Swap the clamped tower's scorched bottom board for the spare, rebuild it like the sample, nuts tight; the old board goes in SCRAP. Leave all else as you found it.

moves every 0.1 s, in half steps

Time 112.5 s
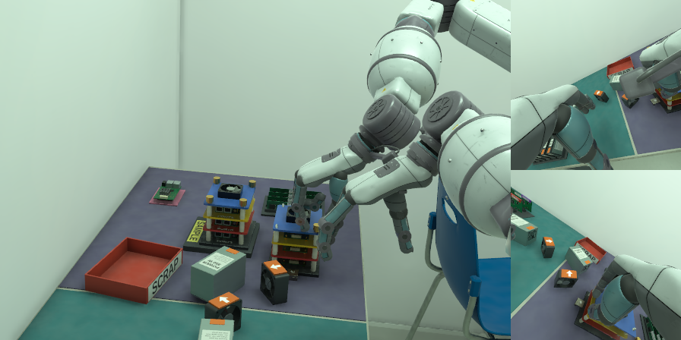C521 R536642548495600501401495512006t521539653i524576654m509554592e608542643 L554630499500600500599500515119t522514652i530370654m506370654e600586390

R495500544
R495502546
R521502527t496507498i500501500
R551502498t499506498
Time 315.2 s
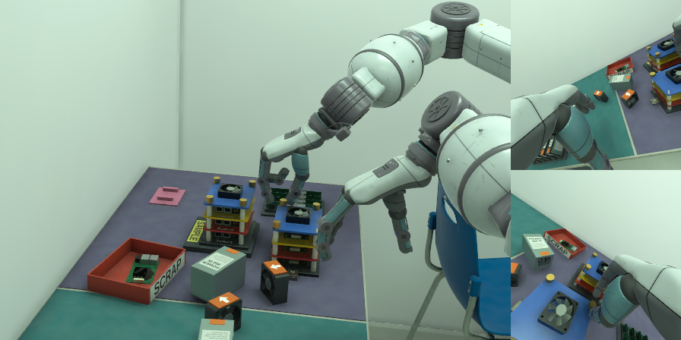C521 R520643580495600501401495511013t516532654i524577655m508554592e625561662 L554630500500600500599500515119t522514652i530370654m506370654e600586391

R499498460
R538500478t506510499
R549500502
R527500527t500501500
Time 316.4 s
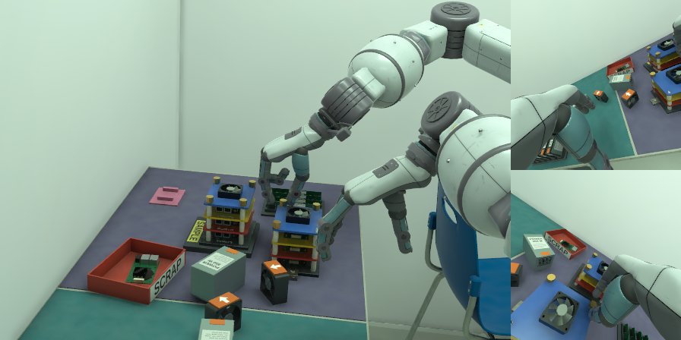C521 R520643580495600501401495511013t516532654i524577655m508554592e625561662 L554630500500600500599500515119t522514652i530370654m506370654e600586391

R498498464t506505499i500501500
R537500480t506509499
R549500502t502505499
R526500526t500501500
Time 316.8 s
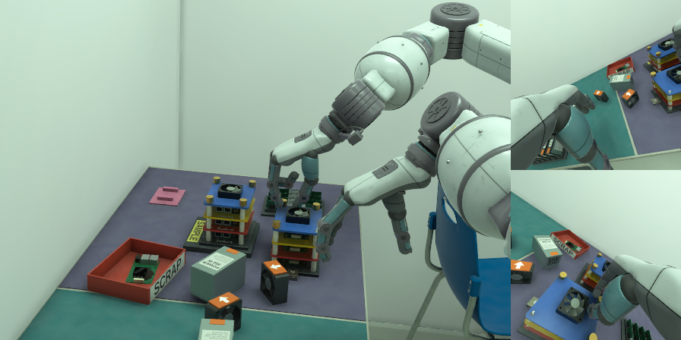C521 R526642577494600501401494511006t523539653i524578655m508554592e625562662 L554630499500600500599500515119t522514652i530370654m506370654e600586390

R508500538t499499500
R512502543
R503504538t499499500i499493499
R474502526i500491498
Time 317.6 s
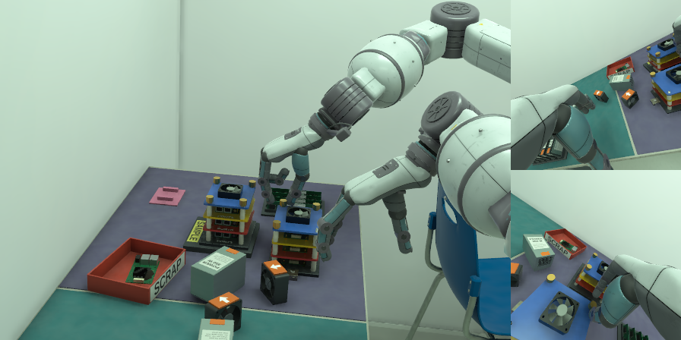C521 R520643580495600501401495511013t516532654i524577655m508554592e625561662 L554630500500600500599500515119t522514652i530370654m506370654e600586391

R498498464t506505500i500501500
R537500480t506510499
R549500502t502505499
R526500526t500501500
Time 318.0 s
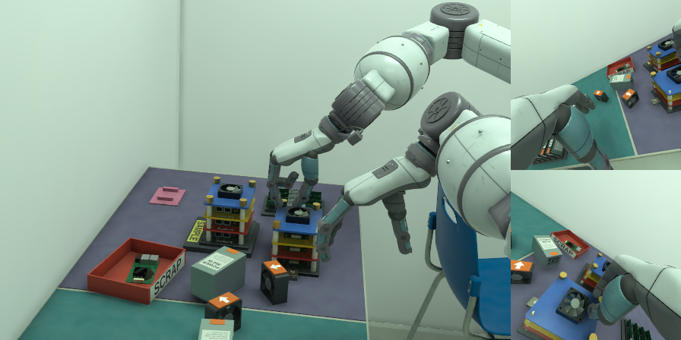C521 R525643577495600501401495511006t522539653i524577655m508554592e625561662 L553630499500600500599500515119t522514652i530370654m506370654e600586390

R508500538t499499500
R512504543
R503504538i499493499
R474502526i500491499
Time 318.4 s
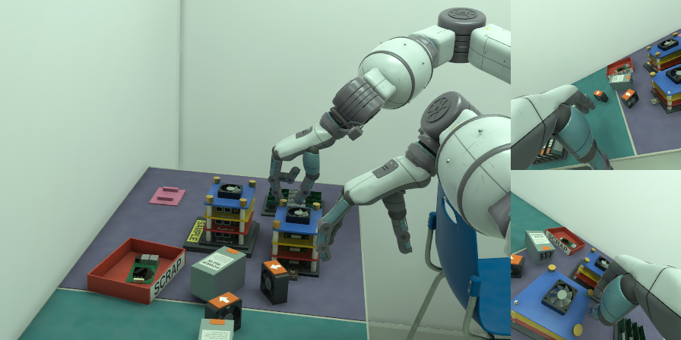C521 R526643584495600501401495511008t522538653i523580655m508554592e632564666 L553630500500600500599500515119t522514652i530370654m506370654e600586390

R458500500i500496499
R472502475i500500499
R482500461i500501500
R482498457e460488473
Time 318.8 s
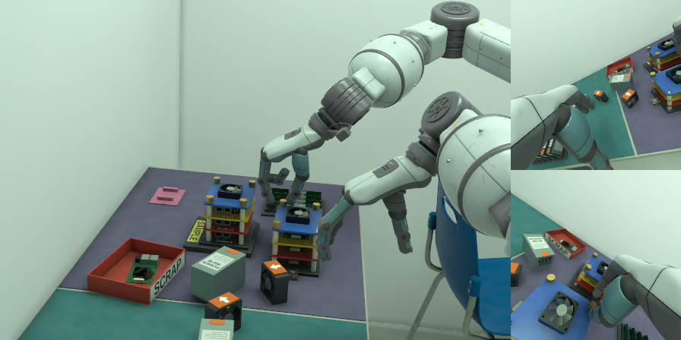C521 R520643580495600501401495511013t516532654i524577655m508554592e625561662 L554630500500600500599500515119t522514652i530370654m506370654e600586391

R498500464t506505500
R537502480t506509499
R549500502t502505499
R526498524
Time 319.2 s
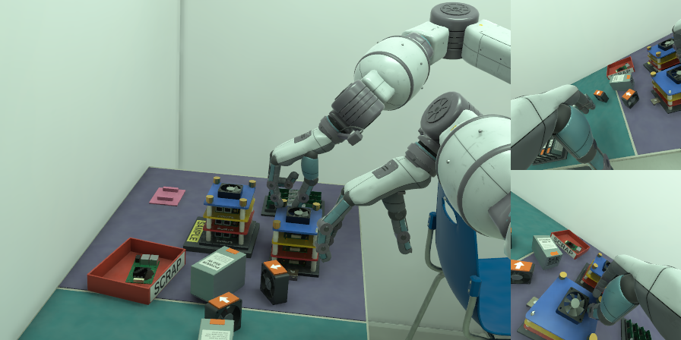C521 R526643577495600501401494511006t523540653i524578655m508554592e625561662 L554630499500600500599500515119t522514652i530370654m506370654e600586390

R508500538t499500500
R512504543t499499500
R520504537
Rt499499500i500491498
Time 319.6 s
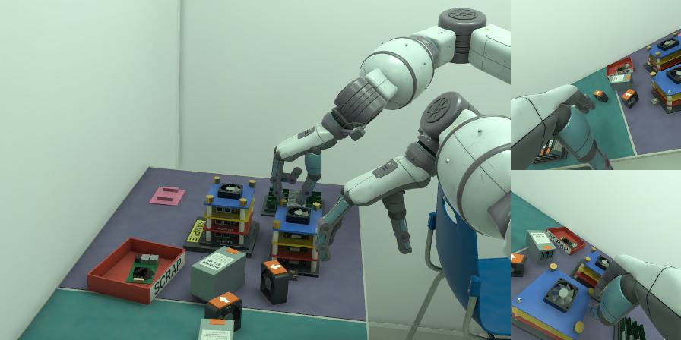C521 R527643584495600501401495511008t522539653i523581656m508554592e632565667 L553630500500600500599500515119t522514652i530370654m506370654e600586390

Ri500493498
Ri500499499
Ri500501500
Ri500502501
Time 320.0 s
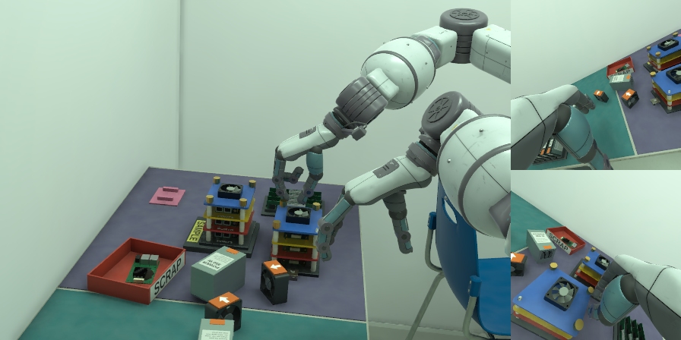C521 R528643584495600501401495511006t521539653i524576654m508554592e633565667 L554630499500600500599500515119t522514652i530370654m506370654e600586391

R495500503i499503501
R474500505
R451502504
R460502486
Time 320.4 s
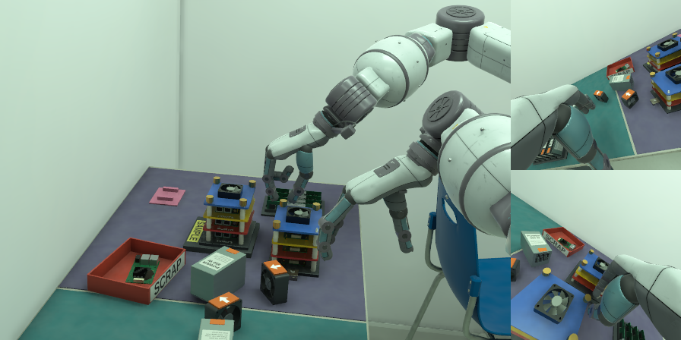C521 R523643585495600501401495511007t521539653i523578655m508554592e630563665 L554630500500600500599500515119t522514652i530370654m506370654e600586391

R482500470
R487498459
R486498456t505501500e462490474
R517498463t512503501
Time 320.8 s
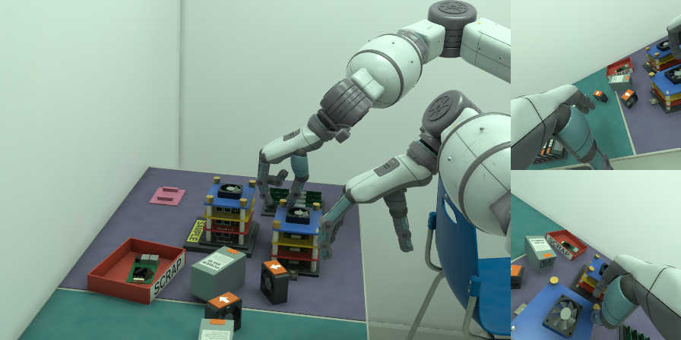C521 R520643578495600501401495511014t515531654i523578655m508554592e623560660 L554629500500600500599500515119t522514652i530370654m506370654e600586391

R549500481t515509500
R540500512t508507499
R514500536t503503499
R506500542t498500500
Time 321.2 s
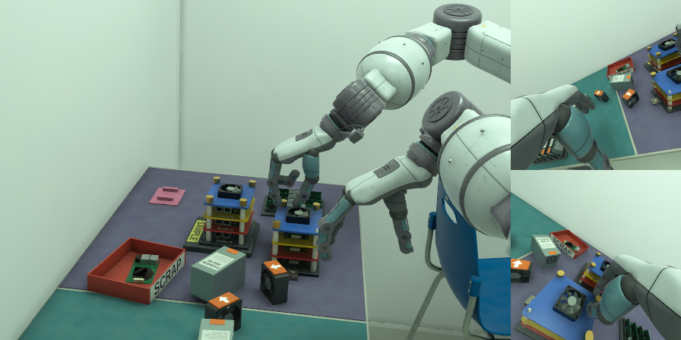C521 R525642580494600501401494511008t526541653i523584656m508554592e627562663 L554630499500600500599500515119t522514652i530370654m506370654e600586390

R512504543t496498500i500495499
R491502531i501492499
R461500513i501493499
R460500486i500498500
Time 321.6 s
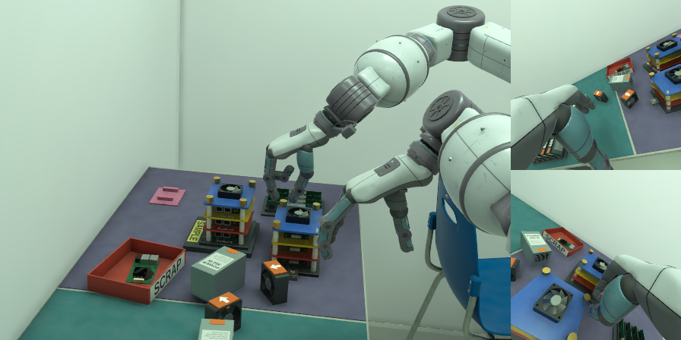C521 R522643585495600500401495511006t522539653i524576655m508554592e630563665 L554629500500600500599500515119t522514652i530370654m506370654e600586391

R479502467i500501500
R485500458
R485498458t505501501e462490474
R512498466t512504501
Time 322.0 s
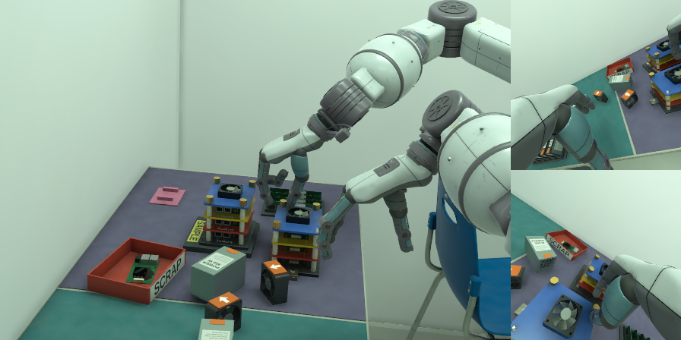C521 R520643578495600501401495511014t517531654i524577655m508554592e623560660 L554629500500600500599500515119t522514652i530370654m506370654e600586391

R538500484t513510500
R536500511
R519500533t501502500
R517500543t498499500
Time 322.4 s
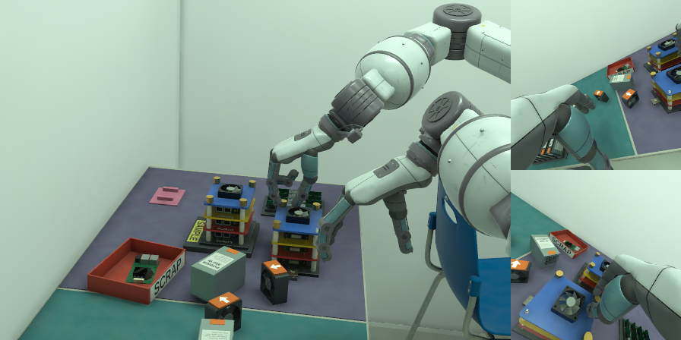C521 R525642580494600501401494511008t525540654i524583656m508554592e627562663 L554630499500600500599500515119t522514652i530370654m506370654e600586390

R517502543t497498499
R491502529t497499500i500493499
R459500511i500494499
R461500484t499500500i500499499
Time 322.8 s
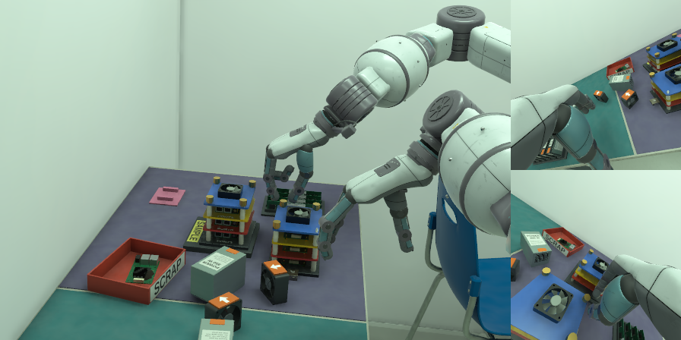C521 R522643585495600501401495511006t521539653i524577655m508554592e630563665 L554629500500600500599500515119t522514652i530370654m506370654e600586391

R481502467
R485500458i500501500
R483498457t506501500e462486474
R512498466t512504501e488498492
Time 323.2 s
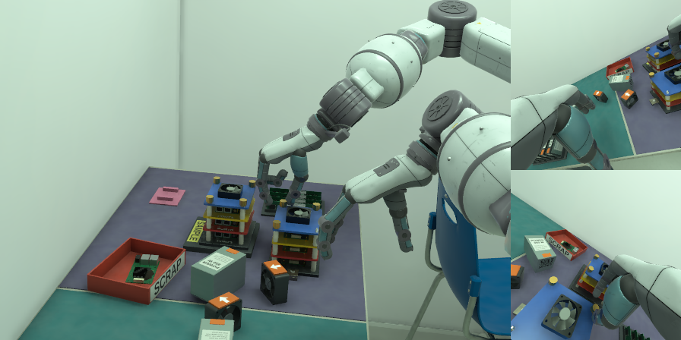C521 R520643578495600501401495511015t513530654i524577655m508554592e623560660 L554629500500600500599500515119t522514652i530370654m506370654e600586391

R541498481t518508500e519508514
R536500511t507506499e534514525
R519500533t501502499e533518522
R515502542t497500500
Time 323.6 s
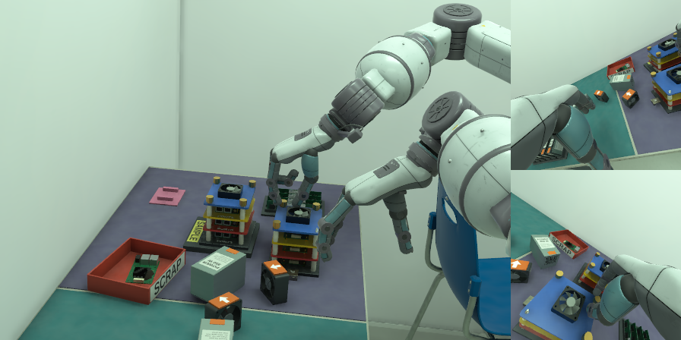C521 R525642580494600501401494511008t524540653i524583656m508554592e627562663 L554630499500600500599500515119t522514652i530370654m506370654e600586390

R517504543
R491502529t498499501i500493499
R461500511t499499500i500494499
R460500486i500499500
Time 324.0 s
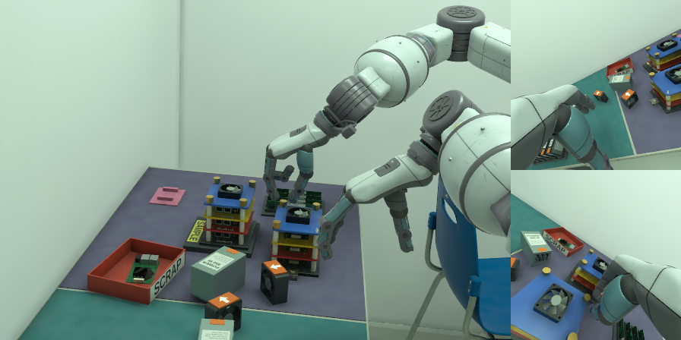C521 R522643585495600501401495511006t522539653i524577655m508554592e630563665 L554629500500600500599500515119t522514652i530370654m506370654e600586391

R479502467
R483500457i500501500
R485498458
R512496466t512504501
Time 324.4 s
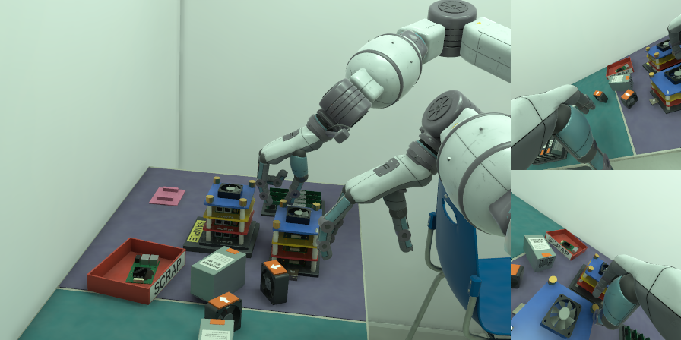C521 R519643580495600501401495511012t507533652i524577655m508554592e623560660 L554630500500600500599500515119t522514652i530370654m506370654e600586391

R542496479t519507501
R538500507t514508500
R518500530t501502500e534522525
R515500542t497499500
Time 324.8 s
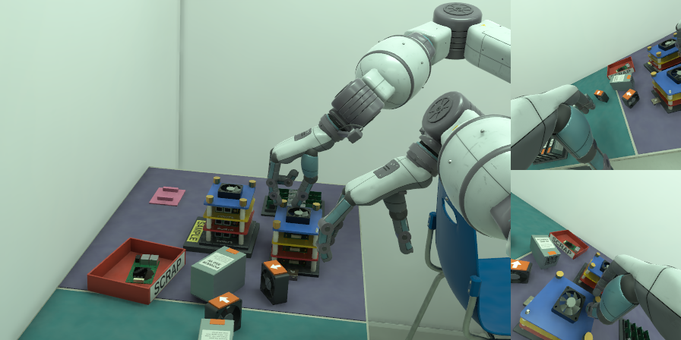C521 R525642579494600501401494511006t526540653i524580655m508554592e627562663 L554630499500600500599500515119t522514652i530370654m506370654e600586390

R521504542t496498500
R519504527i500493499
Rt499500500i501493499
Rt499500500i500498500
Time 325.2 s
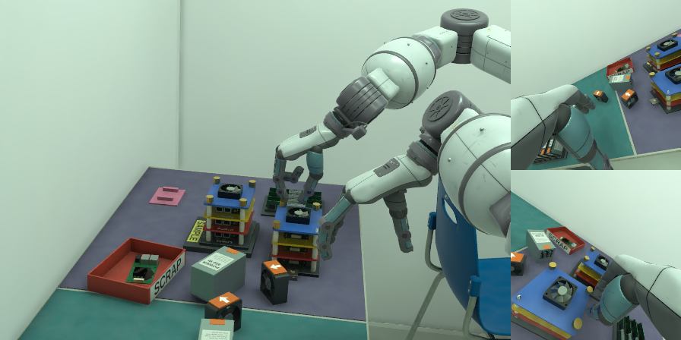C521 R528643585495600501401494511006t522538653i524576655m508554592e633565667 L554629500500600500599500515119t522514652i530370654m506370654e600586391

Ri500501500
hold
hold
R474500505
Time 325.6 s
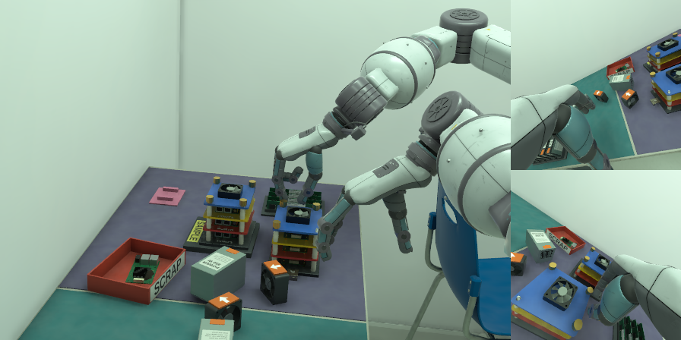C521 R528643585495600501401495511007t521538653i524578655m508554592e633565667 L554630500500600500599500515119t522514652i530370654m506370654e600586391

R449500504
R458502486
R481502467
R487500459
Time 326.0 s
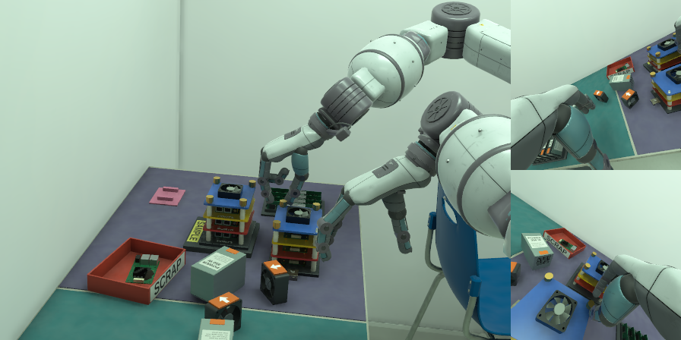C521 R520643582495600501401495511010t514536653i524578655m508554592e626561663 L554630500500600500599500515119t522514652i530370654m506370654e600586391

R486498456t505502500
R512498466t512504500e488498492
R542498479t518507500e517514513
R536502511t508507499
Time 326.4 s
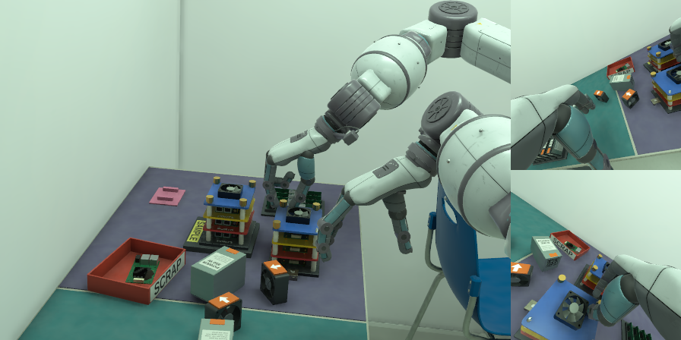C521 R524643576495600501401495511007t524538653i524578655m508554592e624560661 L553630499500600500599500515119t522514652i530370654m506370654e600586391

R519502533t500501500
R515500542t497500500
R519502541t497499500
R508502529i500493499
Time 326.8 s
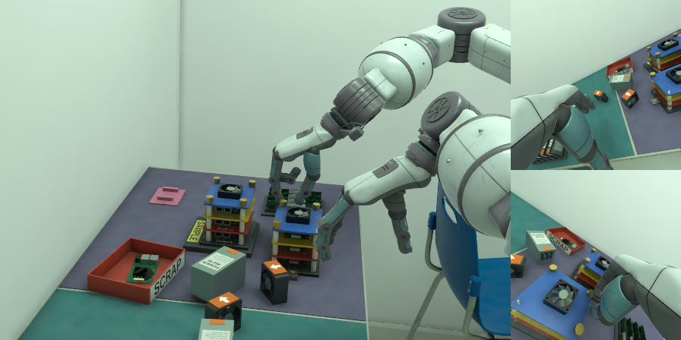C521 R527643585495600501401495511008t522539653i523580655m508554592e631564666 L554630500500600500599500515119t522514652i530370654m506370654e600586390

R487500515500498500500i500494499
R477498501500490500500i500498499
R478500489500480500500i500501500
R486500483500476500500i500501500
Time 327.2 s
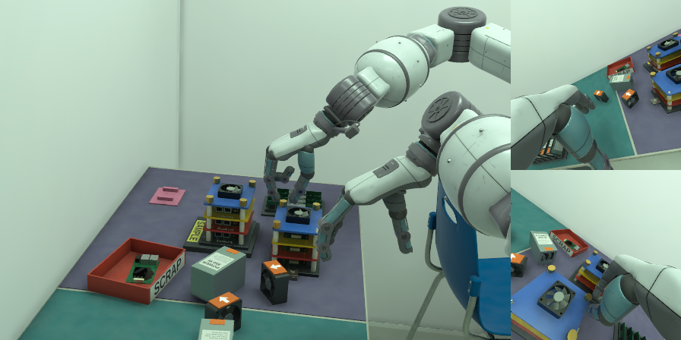C521 R523643584495600500400495501006t522539653i524577655m508554592e632564666 L554630499500600500599500515119t522514652i530370654m506370654e600586391

R494500479500476500500
R499500483500476500500
R502500488498476499500
hold
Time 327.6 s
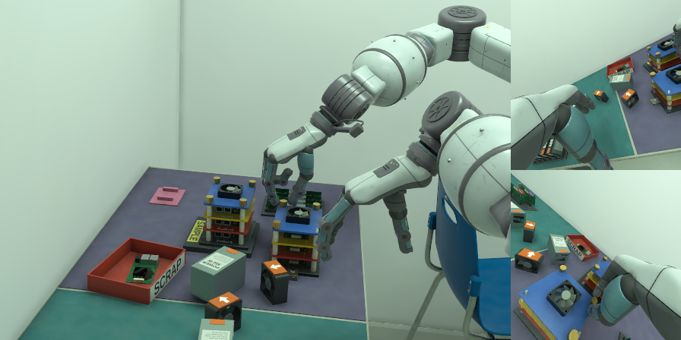C521 R523643581495600500401495484006t522539653i524577655m508554592e631563666 L554630500500600500599500515119t522514652i530370654m506370654e600586391

R500500500499496502500
hold
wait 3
R501500498
hold
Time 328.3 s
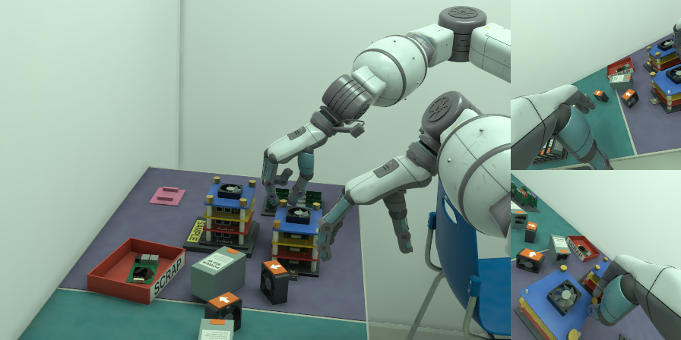C521 R523643581494600499401494484006t522539653i524577655m508554592e632564666 L554630500500600500599500515119t522514652i530370654m506370654e600586391

R502500499
hold
R500500500
hold
Rt500503500i500498500
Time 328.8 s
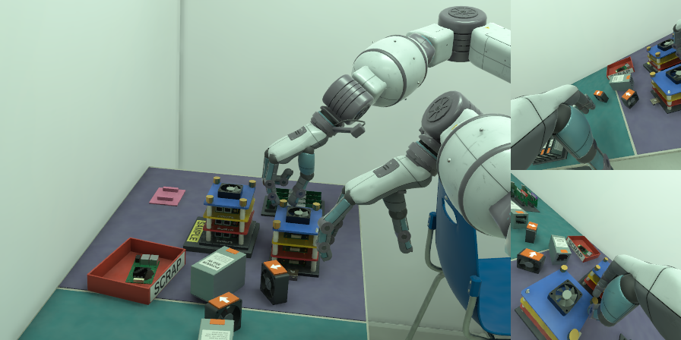C521 R523643581494600499401494484006t522539653i524577655m508554592e632564666 L554630500500600500599500515119t522514652i530370654m506370654e600586391

Rt500504500i500496500
hold
Rt500504500i500501500
Rt500503499i501497499
Rt501508497i502490497m500500497
Rt501514495i502484495m500499496
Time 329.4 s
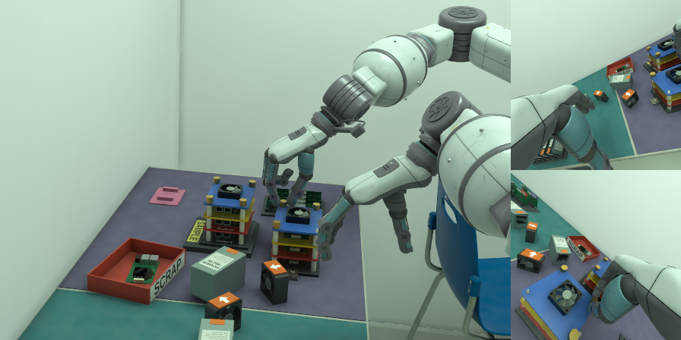C521 R523643581494600499401494484001t522543653i524575655m508554592e632564666 L554630500500600500599500515119t522514652i530370654m506370654e600586391

Ri502484495m500500496
R500500500500510500500t501514496m500500496
R500500500501528498500m500500496
R500500500501542498500m500500496e475494486
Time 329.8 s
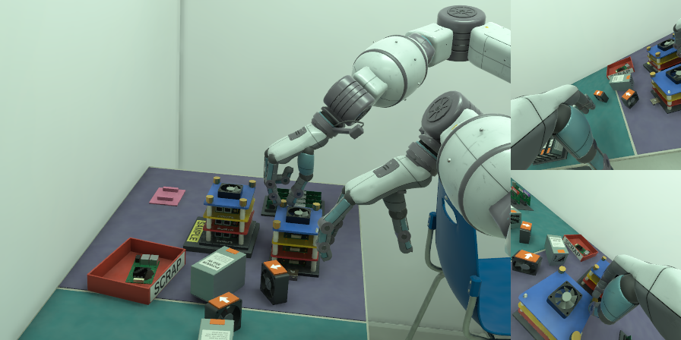C521 R523643580495600500400495493000t521543653i524574654m508554586e630563665 L554630500500600500599500515119t522514652i530370654m506370654e600586391

R500500500500546500500m500500496
R500500500502546501500
R502498501502546501500i502486495m500500496
R501500498502548501500
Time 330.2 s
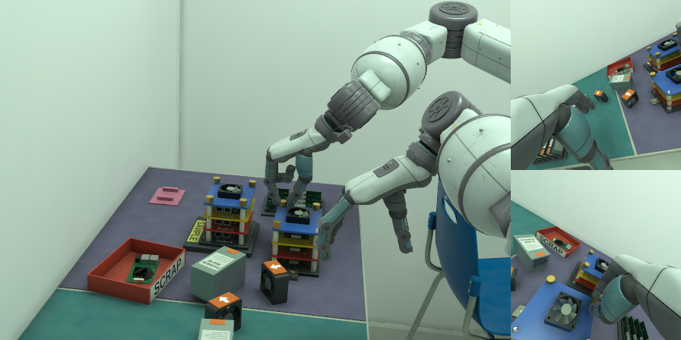C521 R523643581495600501404495527000t519543652i524573654m509554582e623560661 L554630500500600500599500515119t522514652i530370654m506370654e600586391

R500500500502548499500t504514495m500501497
R500498500502536499500
Rt506514496m500501499
R502498501500504500500
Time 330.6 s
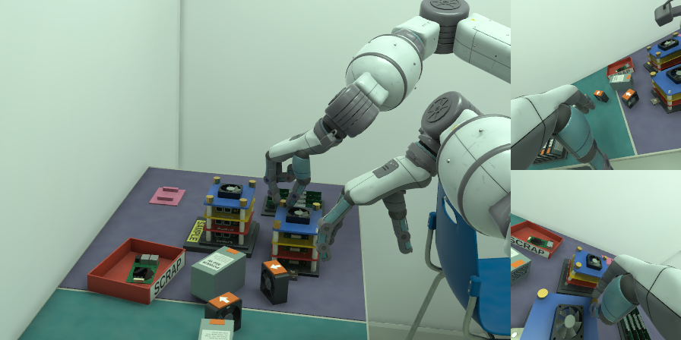C521 R523643580495600503414495550001t519543652i524573654m509555579e616557655 L554630499500600500599500515119t522514652i530370654m506370654e600586391

hold
hold
Rt503508498i501494498
Rt499500500i500499500
Ri500501500
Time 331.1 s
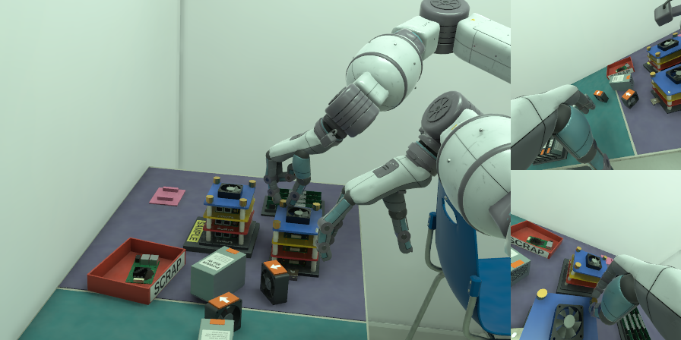C521 R523643581495600503414495550002t519542653i524574654m509555579e616557655 L554630500500600500599500515119t522514652i530370654m506370654e600586391

Rt500499500
hold
Rt501499500i500500499
Rt501497500i500502500
Rt500498500
hold
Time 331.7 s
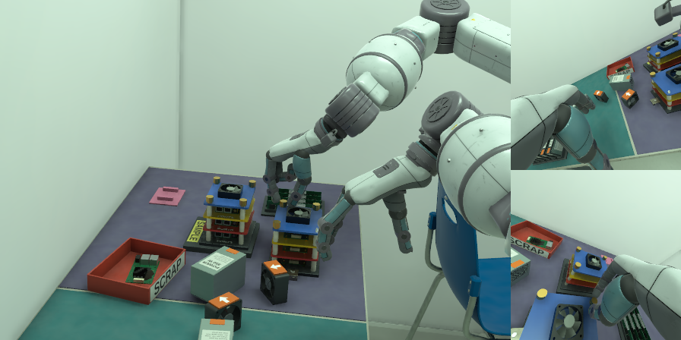C521 R523643581495600502414495550007t519539653i524577654m509555579e616557655 L554630500500600500599500515119t522514652i530370654m506370654e600586391

Rt500499500m500499503
R500502500500480500500t501499500i499501500m500497505
R500502500500442500500i499502500m500499509
R501500502500418500500t502499500m500500506
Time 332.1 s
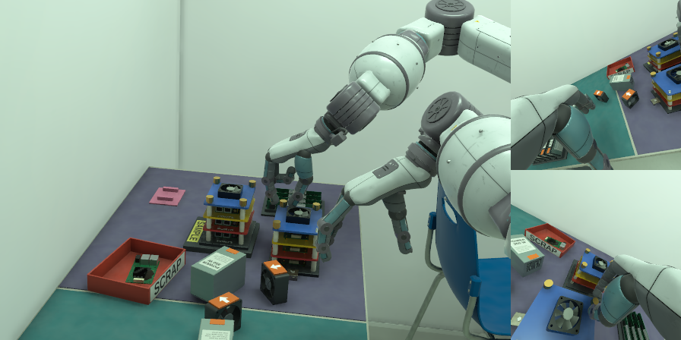C521 R523643580495600502403495526007t520538653i523578655m509553586e621559659 L554630499500600500599500515119t522514652i530370654m506370654e600586391

R503500505498414499500m500500504
R499500502496426501500m500500503e553514532
R498500499498458501500
R498498499498486501500m500500503
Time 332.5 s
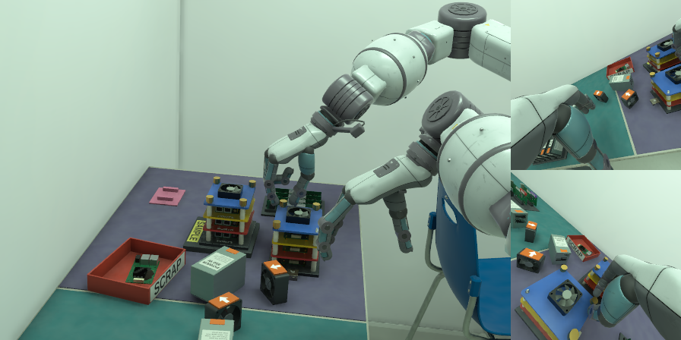C521 R523643581495600500401495484008t521538653i523579655m509553590e631561665 L554630500500600500599500515119t522514652i530370654m506370654e600586391

Rm500500503
Rm500501502
Rm500501502
Rt500499500
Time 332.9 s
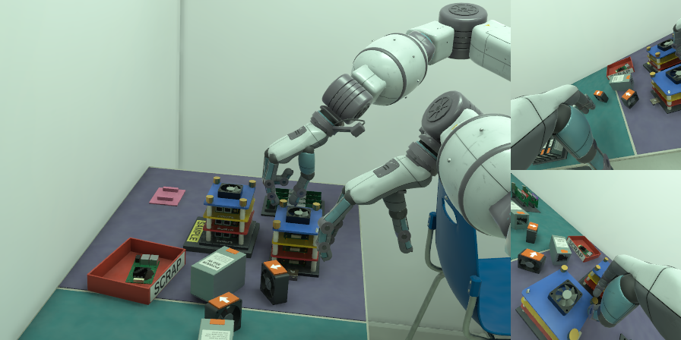C521 R523643581495600499401495484008t521538653i523579655m509554593e632562666 L554630500500600500599500515119t522514652i530370654m506370654e600586391

Rt500502500i500497500
Rt500503500i500496500
hold
Rt500503500i501496500
Ri500501500
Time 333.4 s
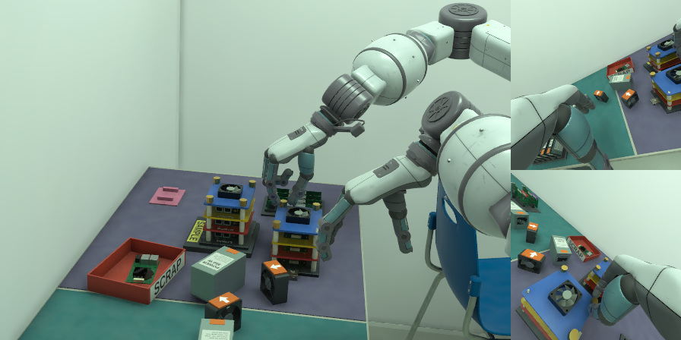C521 R523643581495600499401495484003t522541653i524575655m509554593e632562666 L554630500500600500599500515119t522514652i530370654m506370654e600586391

Rt500503501i500501500
hold
Rt500499500i500499500
Rt500505498i501493498m500500498
Rt501511496i502487496m500499496
